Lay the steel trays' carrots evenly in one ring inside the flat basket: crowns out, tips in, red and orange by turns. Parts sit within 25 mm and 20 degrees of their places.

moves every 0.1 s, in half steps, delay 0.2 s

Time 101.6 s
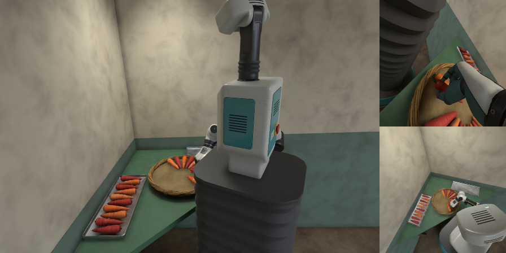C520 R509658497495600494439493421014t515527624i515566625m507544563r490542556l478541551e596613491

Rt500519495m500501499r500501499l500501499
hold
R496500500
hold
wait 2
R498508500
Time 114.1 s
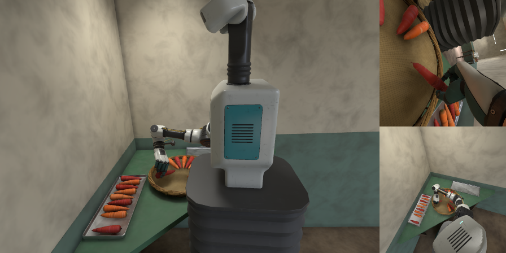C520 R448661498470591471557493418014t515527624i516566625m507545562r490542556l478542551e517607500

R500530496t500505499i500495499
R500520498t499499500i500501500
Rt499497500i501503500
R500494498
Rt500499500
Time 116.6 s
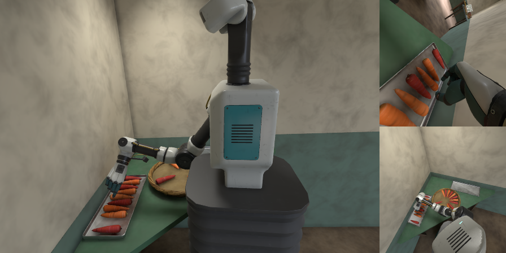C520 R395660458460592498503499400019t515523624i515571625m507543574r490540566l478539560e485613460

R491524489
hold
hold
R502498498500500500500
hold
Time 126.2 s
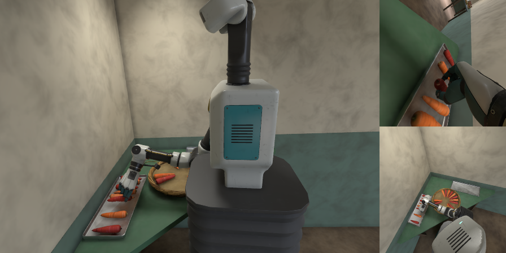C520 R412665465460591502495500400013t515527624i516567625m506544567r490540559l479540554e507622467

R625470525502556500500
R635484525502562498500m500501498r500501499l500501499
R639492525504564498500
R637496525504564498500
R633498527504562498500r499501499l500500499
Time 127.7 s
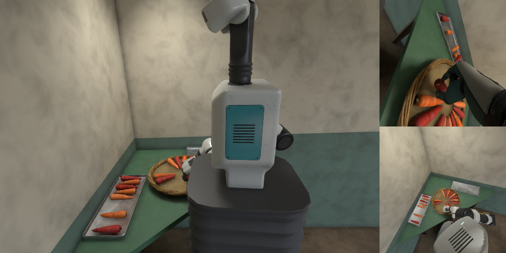C520 R490658483494591541405507470014t515527624i516567625m506545563r489542556l478542551e592597467

hold
hold
hold
R494498498
hold
hold
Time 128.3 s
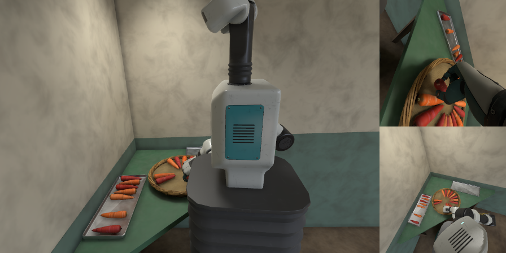C520 R489659483494591541405507470014t515527624i516567625m506545563r489542556l478542551e592598467

hold
R496510496
R496522496
R496534496
R498538498t501514496i502486496
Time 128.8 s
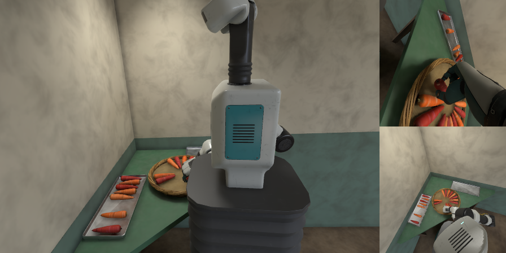C520 R489662483494591541405507470014t515527624i516567625m506545563r489542556l478542551e591599465

R498532498t500505499i500495499
R498520498t500499500i500501500
Rt500497500i500503500
R498496498
Rt500499500
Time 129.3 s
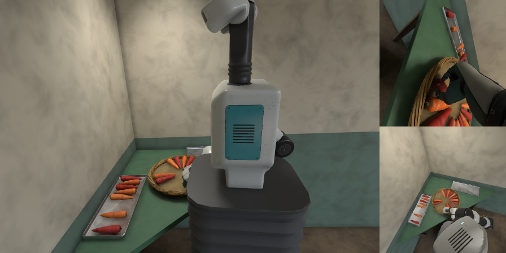C520 R489668483494591541405507470017t515525624i515569625m506545563r489542556l478542551e590602461

Rt500499500m500500502r500499502l500499501
Rm500499506r501497503
Rt500499500i500501500m500498507r500498506l501498505
Rm500499507r500499504l501499504
R498490498m500500506r500500503l501498504
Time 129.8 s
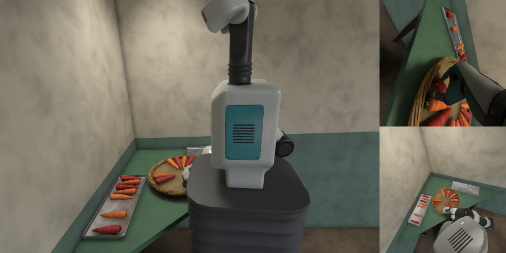C520 R489668483494591541405507470019t515523624i516570625m506544568r490540559l478540552e590602461

R498478498r500500502l501500504
R486464491498496500500r500500502l501500504
R467452482496488500500m500500501r500500502
R438454469492474498500r500500502
R410470457486462495500r500500502
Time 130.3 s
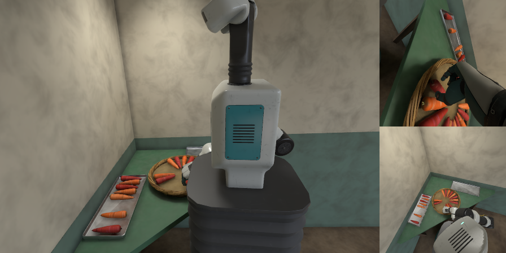C520 R486661482492592539406506467019t515523624i516571625m506543574r490540564l479539559e589602464

R389486448482454493500r500500502
R379494443482450491500
R375498439482448491500
R373498439483446489500
R373496439485446487500
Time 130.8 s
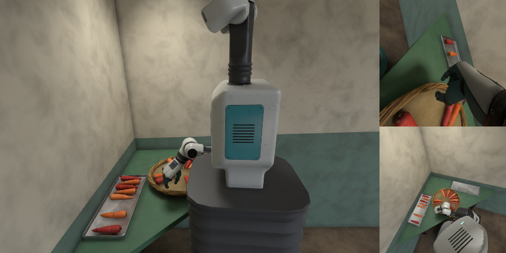C520 R460658469486596523426505433019t515523624i516571625m506543574r490540566l479539559e559621465

R373496441487448487500
R375496441487448485500
R381496442489450485500
R391496446491454485500
R402500451493460488500
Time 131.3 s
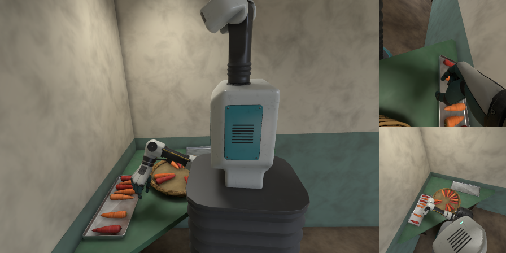C520 R428658453491599505465502406019t515523624i516571625m506543574r490540566l479539559e512626454

R422508460497466490500
R442518469498474492500
R463522480498482496500
R483522489498492498500
R494518494500498500500
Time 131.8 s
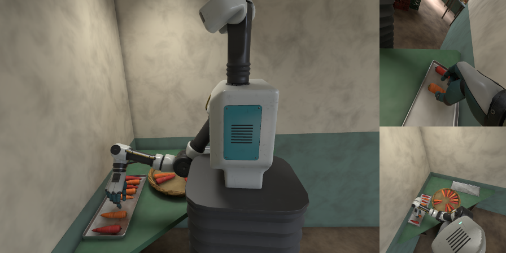C520 R409662444500600500494500400019t515523624i516571625m506543574r490540566l479539559e484614449

hold
hold
hold
hold
hold
R504496500
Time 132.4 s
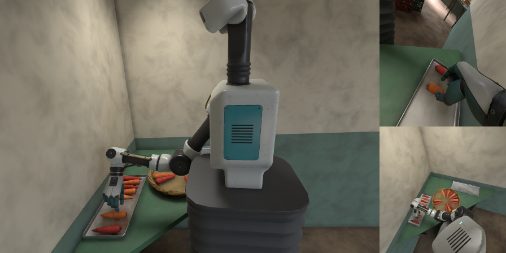C520 R409664443500600500494500400019t515523624i516571625m506543574r490540566l479539559e483613449

hold
hold
hold
R502514498
R504530500
R504540500500498500500
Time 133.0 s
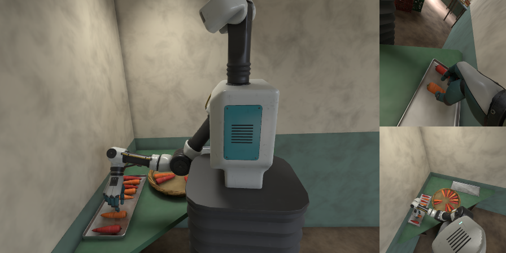C520 R409665443500600500494500400019t515523624i516571625m506543574r490540566l479539559e483613449

R502540498
R502532498
R502520498t500504500i500496500
R502510498
hold
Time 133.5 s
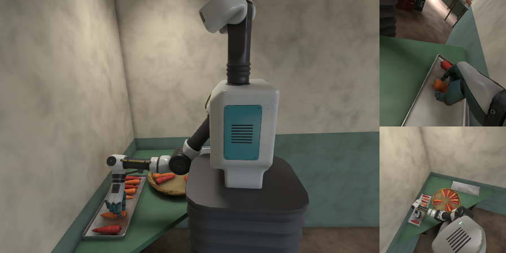C520 R410675444500600500495500400017t515525624i516569625m506543574r490540566l479539559e482612449

Rt500499500i499500500
Rt500507498i500493498m500500499r500500499l500500499
Rt501514496i502485496m500500497r500500497l500500497
Rt502519495i503481495
Rm500500497r500500497
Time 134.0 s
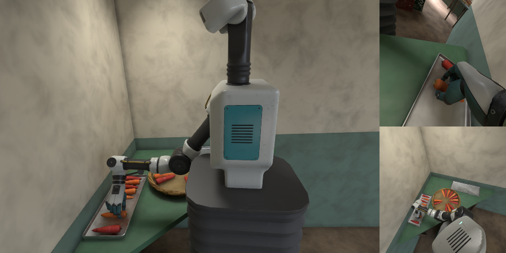C520 R410675444500600500495500400014t515527624i515567625m506543573r490540565l479539558e482612449

R502490498t501518495m500500497r500500497l501501498
R502478498i502482494m500500497l501501498
R502454500500502500500m500500497r500500497l501501498
R506426504500508500500t502518495m500500497r500500497l500500498
R515416515500520500500
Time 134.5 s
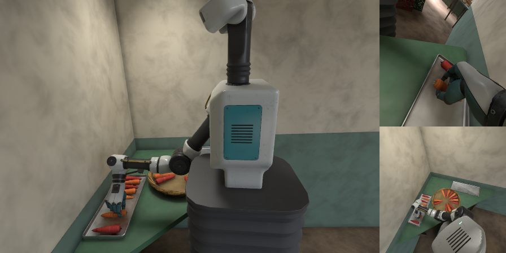C520 R410671444500600500494500400013t515527624i516567625m507543568r490540561l479540555e483613449

R531426528500540500500m500500497r500501497l500500498
R544448538500554500500
R552468545500564500500
R552484547500566498500m500501498r500501499l500501499
R550494547500568498500
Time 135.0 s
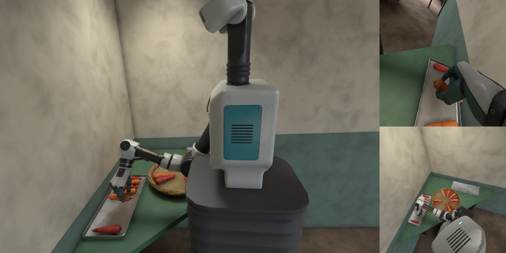C520 R417656452499600500459500409013t515527624i515566625m507543564r490541557l479540552e499622454

R550496547500568500500
R552498547500568500500m500501500r499502499l500501499
R552498547500568500500
R550498547500568500500
R550498547500566500500
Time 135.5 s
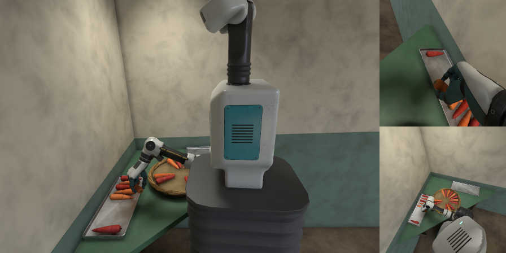C520 R430655464500600500414500448014t515527624i515566625m507545563r490543556l478542551e524627461

R550498547502566500500
R550498547502568500500
R550498547500568498500
R550500547500568498500
R548500547502568498500
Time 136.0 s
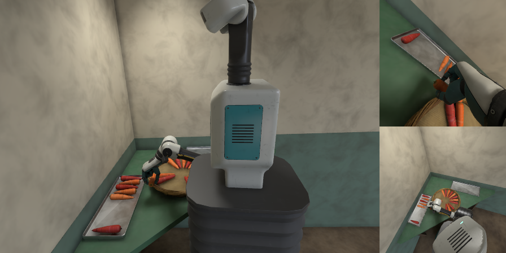C520 R444655478500600499401500511014t515527624i515566625m507545563r490543556l478542551e543626461

R546502544502564500500
R540504540500558500500
R532508532500544498500
R521514519502530498500
R510514509502516498500
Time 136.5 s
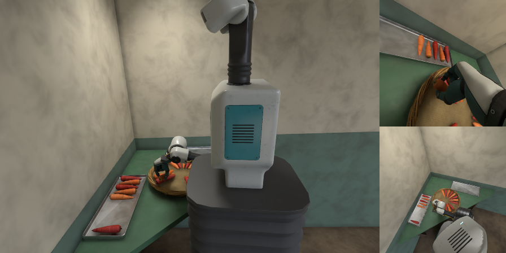C520 R454656488499600499416500554014t515527624i515566625m507545563r490543556l478542551e552624460

hold
hold
hold
hold
hold
R496498498
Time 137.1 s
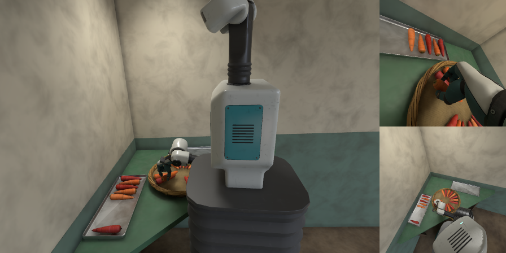C520 R456658489500600500420500560014t515527624i515566625m507545563r490543556l478542551e552625458

hold
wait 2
R500510498
R500522498
R500534498
R500538498t501514496i502487496
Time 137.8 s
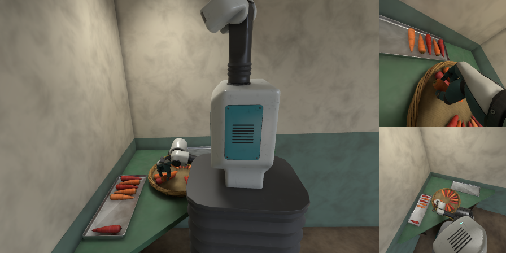C520 R456660489500600500420500560014t515527624i515566625m507545563r490543556l478542551e552625458

R500534496t500505499i500496499
R500522496t500499500i500501500
R498504498t500497500i500502500
R498494500
hold
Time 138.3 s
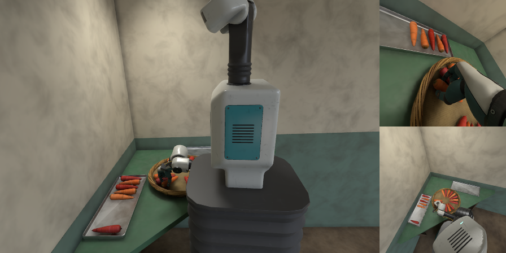C520 R456668489500600500420500560017t515525624i515569625m507545563r490543556l478542551e553625456

Rm500500501r500500501l500500501
Rt500499500i500501500m500499505r500498504l500498503
Rm500500506r500499503l501498505
Ri500502500m500500506r500498506l500499503
R498490498m500500506r500499505l501498503
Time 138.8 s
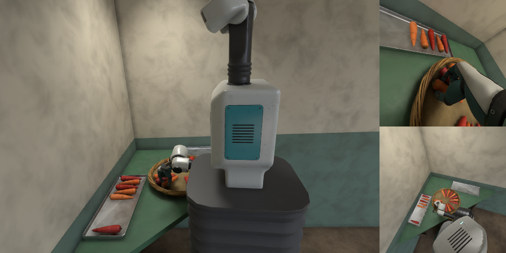C520 R456667489500600500420500560019t515524624i515569625m507544566r490542558l478541553e553625456

R498478498m500500502r500500504l501499503
R486462501498506502500m500500502r500500502l501499504
R460450504494518506500m500500502r500500502l500500502
R425456508487532511500m500499503r500500502l500500502
R391474510483544517500m500500501r500500502
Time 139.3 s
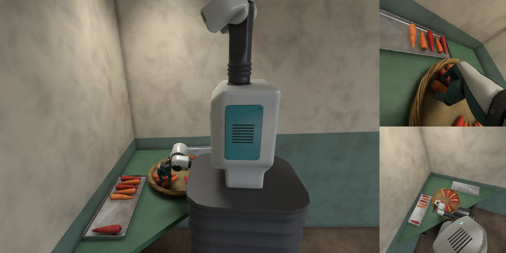C520 R454662490499600499422500562020t515523624i515571625m507544572r490541564l479539558e549626457

R373490515483554521500m500499501
R367496515485556523500
R371498513487556525500
R375498511491554526500
R383500508493552526500
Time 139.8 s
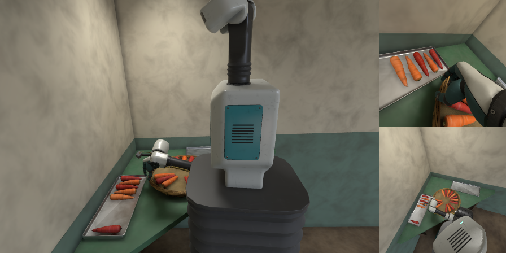C520 R424658493480597489455500589019t515523624i515571625m507543574r490540566l478539560e518627453

R391502508495548526500
R407510507497540522500
R428518504499532518500
R454524502501522512500
R476526499502512508500
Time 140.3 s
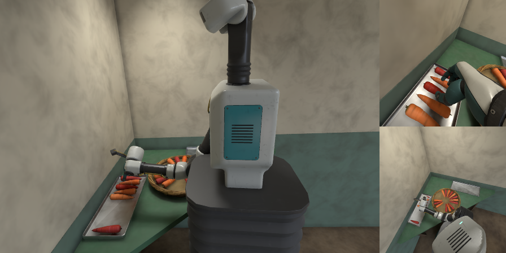C520 R396659496457590497494501600019t515523624i515571625m507543574r490540566l478539560e494620449

R492518498500506504500
R500508498
hold
hold
R502496498
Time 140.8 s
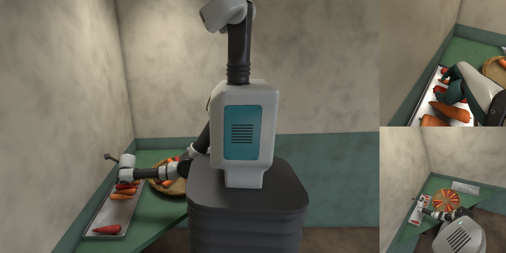C520 R391665496453588501503500600019t515523624i515571625m507543574r490540566l478539560e490618449

hold
hold
R504496498
R506494498
hold
R502496498
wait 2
R502514498
R500530498
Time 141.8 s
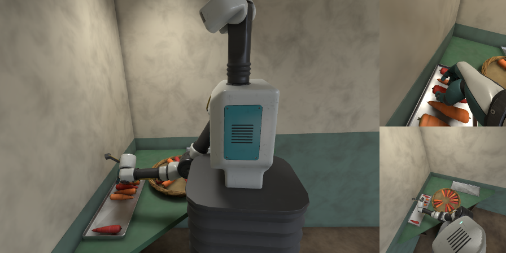C520 R391664496453588501502500600019t515523624i515571625m507543574r490540566l478539560e491618449

R500540498502502500500
R500538500
R502532498
R502520498t500503500i500496500
R502508498
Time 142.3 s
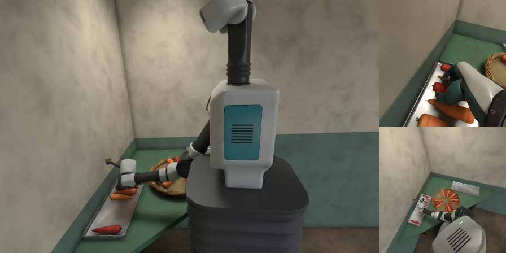C520 R391673496453588502503500600019t515523624i515571625m507543574r490540566l478539560e489617450

R502502498
Rt500500501
Rt500505499i500494499m500500499r500500499l501500499
Rt501513497i502487497m500500497r500500497l501500497
Rt501519494i502482494
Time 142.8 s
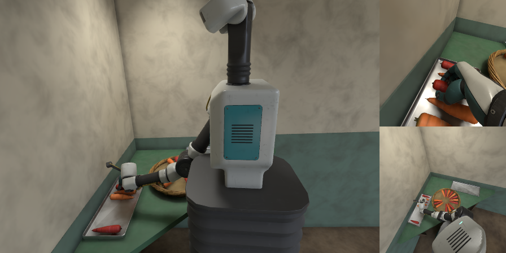C520 R391675496453588502503500600016t515525624i515568625m507543574r490540566l478539560e489617450

Ri502483495m500500497r500500497
R502490498t501519495i502482495m500500497r500500497l501501497
R502478498m500500497
R506454500m500500497r500500497
R512428505i503481494m500500497r500500497l500500498
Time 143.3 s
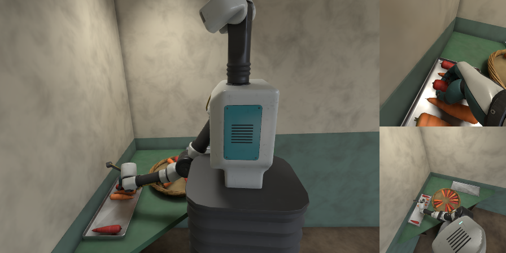C520 R391675496453588502503500600013t515527624i515567625m507543570r490540562l479540555e489617450

R533418514498500500500
R565426529494500500500m500500497r500501497l500500498
R594446545492498500500
R615464556490498499500
R627482561490498499500m500501498r500501499l500501499
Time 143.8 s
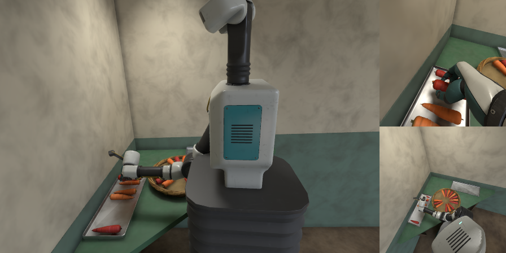C520 R400659501453588499503502600013t515527624i515567625m507543565r490541558l479540552e502623453

R629490561490498499500
R621496555490498499500
R608502550492498500500m500501499r499501499l500501499
R584508539494498500500
R551512523496500500500
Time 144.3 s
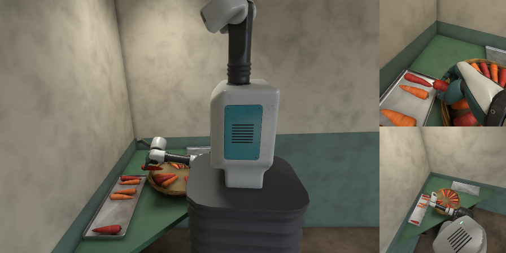C520 R431656516453588491501511599014t515527624i515567625m507544563r490542557l478541551e534623476

R524510509
hold
hold
R498498498
hold
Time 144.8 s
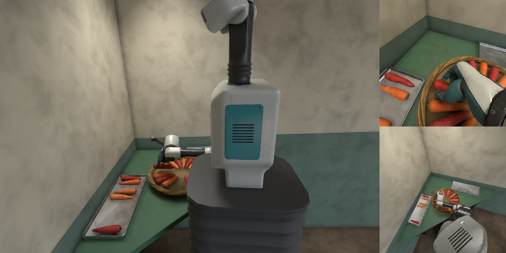C520 R441658520453587488501514599014t515527624i515567625m507545562r490542556l478542551e542619483

hold
hold
R498498498
R496498498
hold
hold
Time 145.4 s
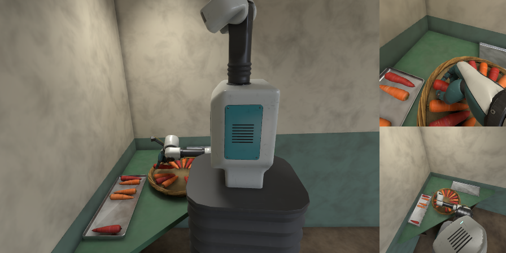C520 R441659520453587488501514599014t515527624i515567625m507545562r490542556l478542551e542619482

hold
R500510498
R500522498
R500532498
R500536498t501514496i503486496
